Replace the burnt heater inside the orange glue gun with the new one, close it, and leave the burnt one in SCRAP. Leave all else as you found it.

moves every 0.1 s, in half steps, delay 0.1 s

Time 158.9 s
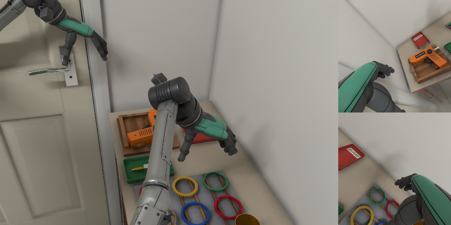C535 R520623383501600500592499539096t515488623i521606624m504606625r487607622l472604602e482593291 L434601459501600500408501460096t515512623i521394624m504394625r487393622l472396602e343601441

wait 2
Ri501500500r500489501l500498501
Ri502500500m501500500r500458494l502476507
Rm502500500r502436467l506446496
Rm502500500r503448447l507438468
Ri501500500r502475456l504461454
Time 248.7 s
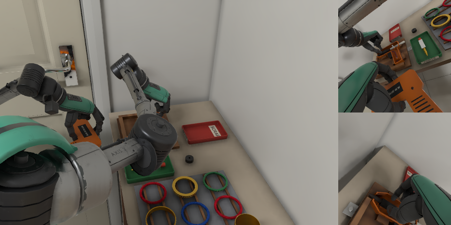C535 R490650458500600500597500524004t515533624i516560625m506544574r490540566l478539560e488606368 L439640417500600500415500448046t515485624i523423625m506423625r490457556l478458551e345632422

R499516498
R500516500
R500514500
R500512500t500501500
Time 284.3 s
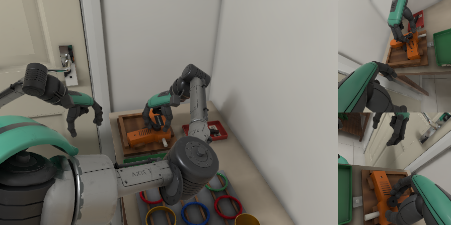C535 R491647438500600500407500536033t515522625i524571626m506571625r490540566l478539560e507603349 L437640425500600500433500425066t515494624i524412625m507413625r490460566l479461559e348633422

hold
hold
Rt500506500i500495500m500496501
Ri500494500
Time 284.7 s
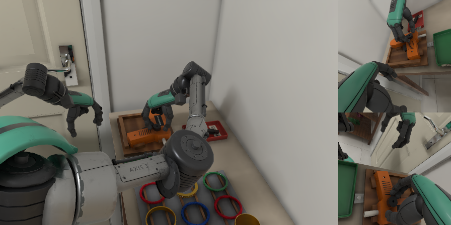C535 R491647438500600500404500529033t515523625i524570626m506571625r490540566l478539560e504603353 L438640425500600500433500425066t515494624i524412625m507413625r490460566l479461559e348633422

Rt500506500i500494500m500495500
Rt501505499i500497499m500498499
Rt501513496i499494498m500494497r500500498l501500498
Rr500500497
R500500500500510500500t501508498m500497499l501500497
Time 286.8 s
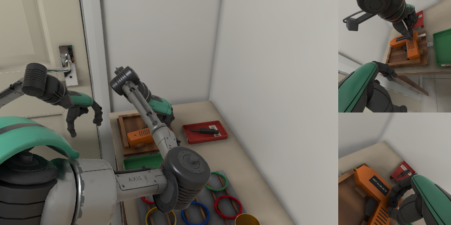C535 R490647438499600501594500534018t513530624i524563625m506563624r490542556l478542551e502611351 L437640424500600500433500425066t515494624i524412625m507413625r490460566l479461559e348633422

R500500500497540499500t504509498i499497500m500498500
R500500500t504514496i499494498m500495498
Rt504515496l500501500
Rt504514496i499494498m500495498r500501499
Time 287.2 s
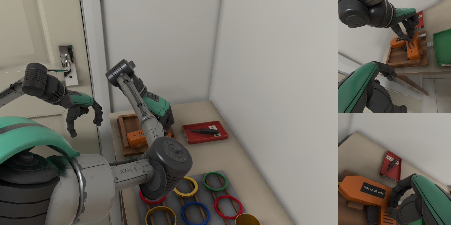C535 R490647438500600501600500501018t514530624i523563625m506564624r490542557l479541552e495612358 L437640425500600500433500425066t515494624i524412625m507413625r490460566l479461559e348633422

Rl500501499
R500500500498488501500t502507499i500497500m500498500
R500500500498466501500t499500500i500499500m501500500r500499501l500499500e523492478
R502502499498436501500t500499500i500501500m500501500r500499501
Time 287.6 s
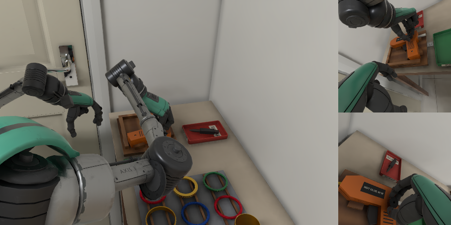C535 R490647438500600501600500504018t514530624i524563625m506564624r490543556l478542551e496612358 L437640425500600500433500425066t515494624i524412625m507413625r490460566l479461559e348633422

R502502499496408502500t500498500i500502500m500502500
R501504497497390504500t500499500i500503500m500502500e562484417
R500502496499384503500t500498500i500503500m500503500
R502500495500382504500t499498500m500502500
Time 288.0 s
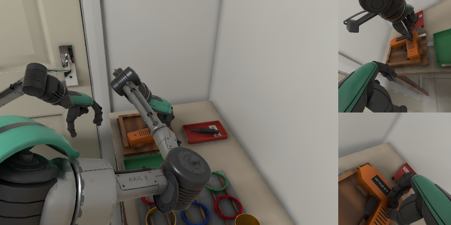C535 R490647438500600500582500557023t515527624i524565625m506566625r490542557l478541551e505610346 L437640425500600500433500425066t515494624i524412625m507413625r490460566l479461559e348633422

R501500497500382504500i500502500
R502500499500384504500e526476452
R502500499502390504500
R502498499502394504500e510478498
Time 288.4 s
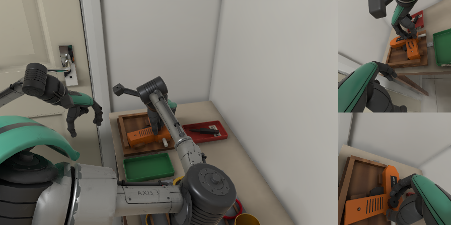C535 R490647438500600499515501599027t514525624i524567625m506568625r490542557l478541551e513605333 L437640424500600500433500425066t515494624i524412625m507413625r490460566l479461559e348633422

R503498501502396504500
R503498501502396504500t501503500i500499500m500499501r500498509l501498508
R501498502500392504500t501504500i500496501m500496501
R499496503500390504500t501502499i500501500m500501500
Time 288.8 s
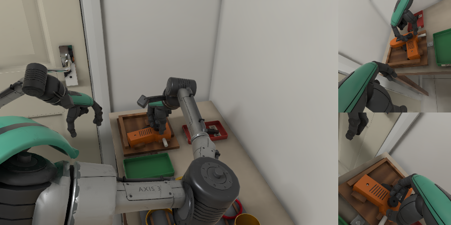C535 R491647438501600500439501579026t514526624i524567625m506567625r491540561l479539555e512603339 L437640425500600500433500425066t515494624i524412625m507413625r490460566l479461559e348633422

R499496503502402504500t502511497i499496499m500496498r500500501l500500501
R498496501503428501500t502521493i499490496m500491496r500500497l500500498
R500496500502478499500t503528490i498486496m500487495l501500497
R500498500499528498500t504536483i498480493m499483493r500500497e517498474
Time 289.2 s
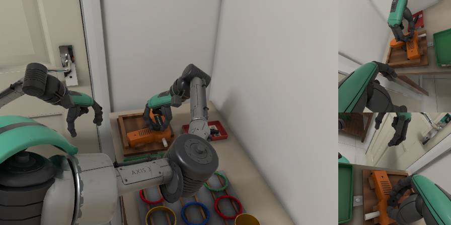C535 R491647438500600500405500531018t516532623i524566625m506564624r490540564l479539558e506602351 L437640425500600500433500425066t515494624i524412625m507413625r490460566l479461559e348633422

R501500497499574498500t503535484i497481494r500500497l501501497
R499502498499600498500t502528488i498485495m499488495
R499502498499610498500t502521492i498490497m500492497r500500497l500500498
R497502499499606498500t502515495i499493498m500495498r500500497l500500498
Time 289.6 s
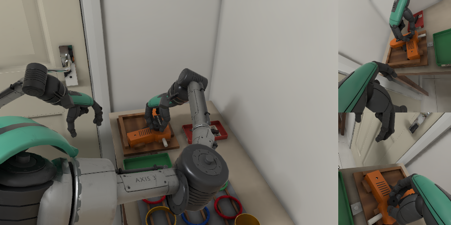C535 R491647438501600500433501575016t514532624i524564625m505563624r491540561l479540555e513603337 L438640424500600500433500425066t515494624i524412625m507413625r490460566l479461559e348633422

R497502499499604498500t502512497i498495499m500496499l500500498
R498502501500602500500t502510497i499496499m500497499r499501498l500501498
R498502501499606498500t502506499i499498500m501499500
R498502501499612498500t502505499m501500500l500501499
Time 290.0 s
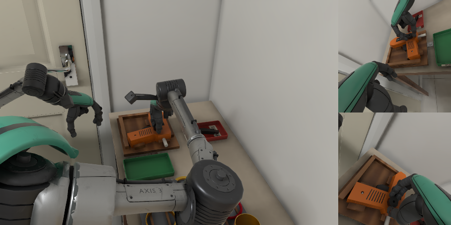C535 R491647438500600500489500599018t514531624i524565625m506564624r490540558l479540552e515602332 L437640425500600500433500425066t515494624i524412625m507413625r490460566l479461559e348633422

R499502503498616496500r500502499l500501499
R499502503498618496500l500501500
R501502502498620496500i500498499
R501500502498620496500t502505499r500500501
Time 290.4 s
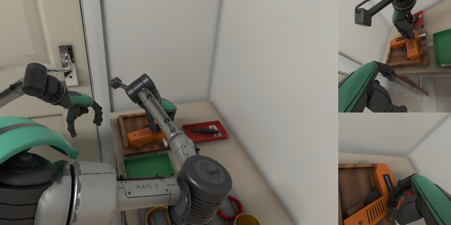C535 R490647438499600500562500578019t514530624i524565625m506564625r490542557l478541551e510606340 L437640424500600500433500425066t515494624i524412625m507413625r490460566l479461559e348633422

R499500503498612496500i500499500l500500501
R499500503496590497500t503508498i499499500
R500500500496554497500t502505499
R502500499497502499500t501501500i500500499m500499500e498494505
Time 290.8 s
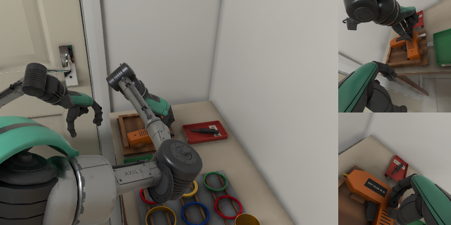C535 R490647438500600501599500511020t513530624i523564625m507565625r490542558l478541552e497610357 L437640425500600500433500425066t515494624i524412625m507413625r490460566l479461559e348633422

R502500499498454501500t500499500i501501500m500501500r500500499l500500499e532488469
R503502496497416504500t500498500i501502500
R503504496497394504500t500498500i500503500m500502500
R503502496499384503500t500497500i500503500m500503500e556482413
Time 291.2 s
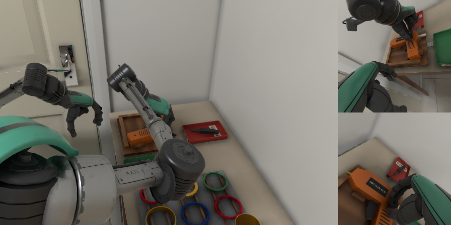C535 R490647438500600501593500536023t514528625i524565625m507566625r490542557l478541552e503609351 L437640425500600500433500425066t515494624i524412625m507413625r490460566l479461559e348633422

R501500497499382503500t500497500
R500500496499382503500t500497500
R501502497500384504500i500501500r500500503l501499502
R502500499502388504500t501499500r500500504l501498503e520472468
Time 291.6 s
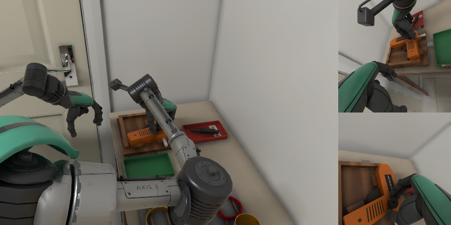C535 R490647438501600499529501596029t514524625i524568625m507569625r490542557l478541552e513604333 L437640424500600500433500425066t515494624i524412625m507413625r490460566l479461559e348633422

R503500501502394504500
R504498500502396504500r500500502l500500502
R501498502500396504500t501502500r500499506l500499505
R501498502500394504500t500506500i500497501m500496501
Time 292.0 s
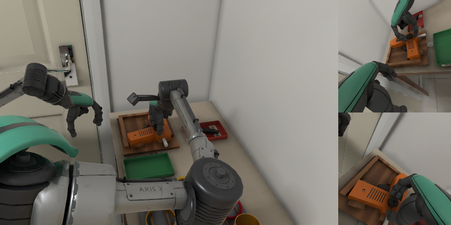C535 R491647438501600500457501590030t515524625i524569625m507569625r490542561l478540555e514602335 L437640425500600500433500425066t515494624i524412625m507413625r490460566l479461559e348633422

R499496503502388504500r500499504
R501496502502400504500t500504500i500496500m500496500
R498496501501420502500t501506499i499497499m500497499
R500498500500468500500t500501500i500498500m500499500
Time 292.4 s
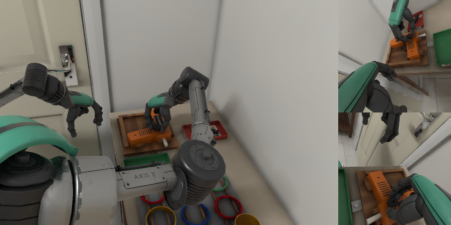C535 R491647438500600500412500547022t515529625i524566626m507565626r490540566l478539559e508602347 L437640425500600500433500425066t515494624i524412625m507413625r490460566l479461559e348633422

R499500498500518500500i500498500m500499500e514498482
R503500496499566498500
R501502497498596496500i500498499
R499502498501608497500t500502499i499498499
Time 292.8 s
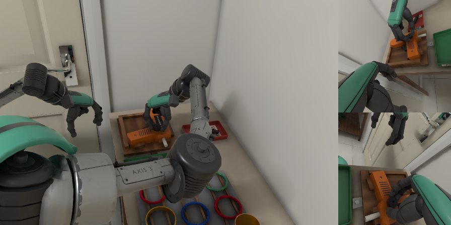C535 R491647438500600499418501557021t515529625i524565626m507565626r490540566l478539559e511602342 L437640425500600500433500425066t515494624i524412625m507413625r490460566l479461559e348633422

R499502498501608497500
R499502498501606497500t501502499i499497500m500498499
R499502498499604498500
R500502500500604500500
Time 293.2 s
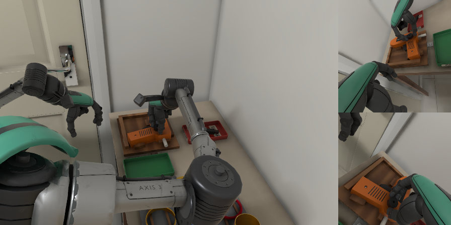C535 R491647438501600500478501597021t514528624i524564625m507565625r490540566l478539559e515601332 L437640425500600500433500425066t515494624i524412625m507413625r490460566l479461559e348633422

R498502501499610498500t502503499m499498499
R498502501500616496500
R501500502500618496500t502504499
R501500502500618496500t502504500
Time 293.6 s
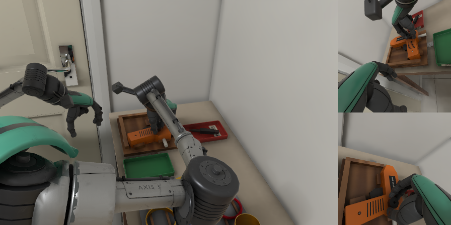C535 R490647438500600500542500591020t514529624i524563625m506565625r490540566l478539559e513603336 L437640424500600500433500425066t515494624i524412625m507413625r490460566l479461559e348633422

R501500502498618496500i500500499m500497499
R499498503498614496500m500498500
R498498501499594498500e442506574
R498498501499564498500t502501499i500504500m501502500
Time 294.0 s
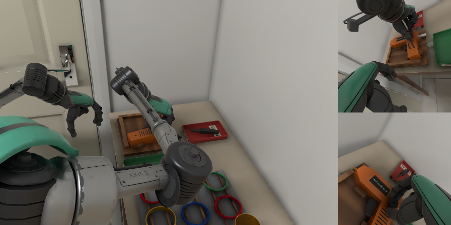C535 R491647438500600501595500533020t515528625i524563625m506564625r490540566l478539559e503608352 L437640424500600500433500425066t515494624i524412625m507413625r490460566l479461559e348633422

R500500500497512499500t502497499i499507500m501505499
R499500498498462501500t502496499i499507500m501506499
R503500496499420503500t501496500i500504501m500505500
R503502496499396503500t499497501i501500501m500502501e562484422
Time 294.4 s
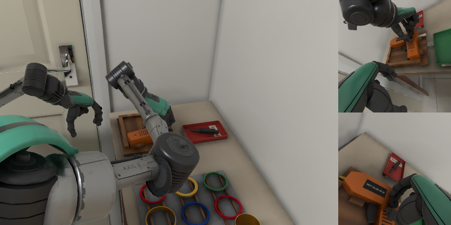C535 R490647438500600500598500518027t516527624i523570625m507568624r490540566l478539559e500608355 L437640425500600500433500425066t515494624i524412625m507413625r490460566l479461559e348633422

R501502497499386503500
R499502498500382504500
R499502498500382504500t499500500
R499502498502382504500e530478442
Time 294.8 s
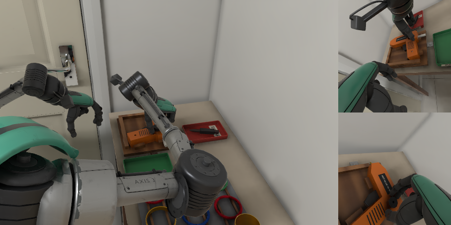C535 R491647438500600499560500580031t516524625i524570626m507570625r490540566l478539559e511605340 L437640424500600500433500425066t515494624i524412625m507413625r490460566l479461559e348633422

R499502498502388504500e520472464
R500502500502396504500i500500499
R501502502500402504500
R501500502500402504500
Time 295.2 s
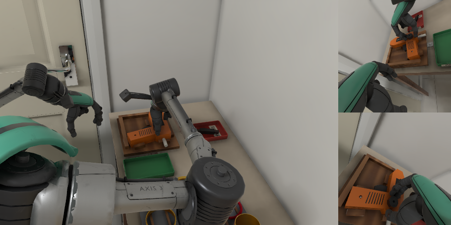C535 R491647438501600500478501598030t515524625i524569625m507570625r490540566l478539559e515600333 L437639424500600500433500425066t515494624i524412625m507413625r490460566l479461559e348633422

R501498502500398504500t500505500i500496500m500496500
R501498502502390504500i500497501
R499496503504394503500t500505500i500497501m500495500
R499496503504412503500t500503499i500499500m500499500e462486578
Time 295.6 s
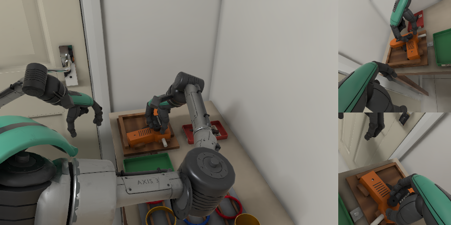C535 R491647438501600499426501567025t515527625i524567625m507566625r490540566l478539559e511602341 L437640425500600500433500425066t515494624i524412625m507413625r490460566l479461559e348633422

R500496500501438502500t501513496i499493498m500494498r500500498l501501499
R500498500500468500500t502521493i499490497m499491496r500500497l501501497
Rt502522493i498489497m499489496
Rt501522492i498489496r500500497
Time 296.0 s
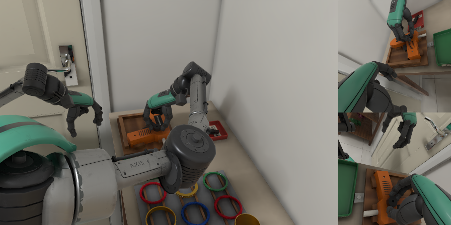C535 R491647438499600500404499527018t516531624i524565625m506563625r490540564l479539558e505599353 L437640425500600500433500425066t515494624i524412625m507413625r490460566l479461559e348633422

Rt501520493i498489497r500500497l500500498
R500498500500502500500t501516495i499491497m500493497l500500498
R500498500500518500500t501514496i499492498m500494498r500500497l500501498
R499500498499542498500t500512496i499494498m500495498r500500497l500501498
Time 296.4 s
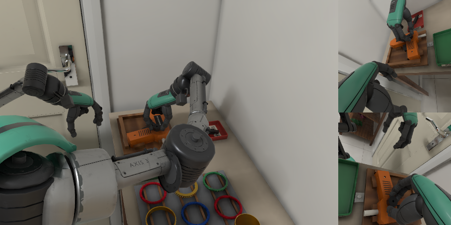C535 R491647438500600500404500527017t516532624i524565625m506563625r490540561l479540555e506600352 L437640425500600500433500425066t515494624i524412625m507413625r490460566l479461559e348633422

R501500497499574498500t500510497i499495499m500496499l500501498
R501502497499600498500t501509498i499496499m500497499r500501497l500501498
R501502497499608498500t501508498l500501498e540492417
R496504497499606498500
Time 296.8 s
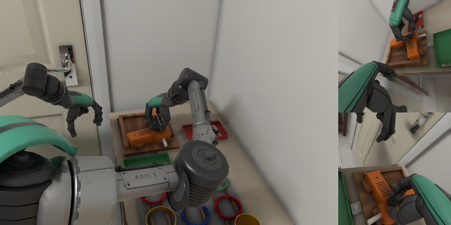C535 R491647438501600500425501567018t514531624i524565625m506563625r490540558l478541553e511601341 L437640425500600500433500425066t515494624i524412625m507413625r490460566l479461559e348633422

R497504499499602498500t502507498r499501499e516494459
R498504501499602498500
R500504500499602498500r499502499
R500504500499608498500t503510497
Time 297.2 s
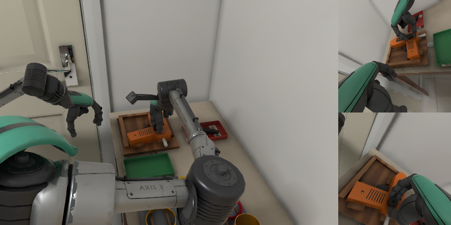C535 R491647438500600500496500600018t514530624i524565625m506563625r490542556l478542551e515600332 L437639424500600500433500425066t515494624i524412625m507413625r490460566l479461559e348633422

R500504500498614496500t503512497i499495499m500496498
R499502503498618496500m500495498
R499502503498620496500t503513496
R501502502498620496500t503514496e445516593
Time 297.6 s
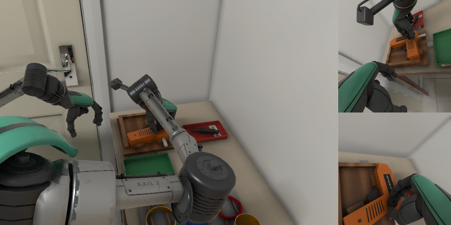C535 R490647438499600501567500574018t514530624i523564625m506563624r490543556l478542551e509604343 L437640424500600500433500425066t515494624i524412625m507413625r490460566l479461559e348633422

R499500503498614496500
R499500503496594495500
R501500502496564497500t502509498i500497499m500497499
R501500502497514499500t501502500i500499500m500499500
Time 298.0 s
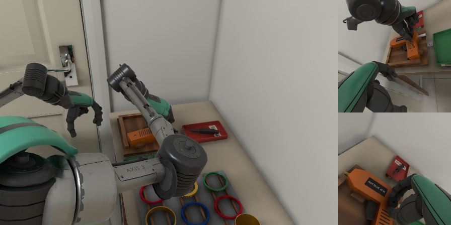C535 R490647438500600501598500518018t513531624i523564625m506563624r490543556l478542551e501606355 L437640424500600500433500425066t515494624i524412625m507413625r490460566l479461559e348633422

R502500499498464501500t501499500i500501500m500500499
R502502499498422501500t501499500i500502500m500501500e549486444
R502502499498396501500t501499500i500503500m500502500
R501502497499384503500t500498500i500503500m500503500
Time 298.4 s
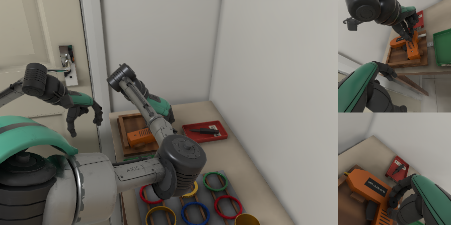C535 R490647438500600501595500533021t513528624i524565625m505564624r490543556l478542551e503606352 L437640425500600500433500425066t515494624i524412625m507413625r490460566l479461559e348633422

R503502496499382503500t500498500i500503500m500503500e549480417
R503502496499382503500t500497500
R501502497499382503500t500499500i500501500
R502500499500390504500e519476465
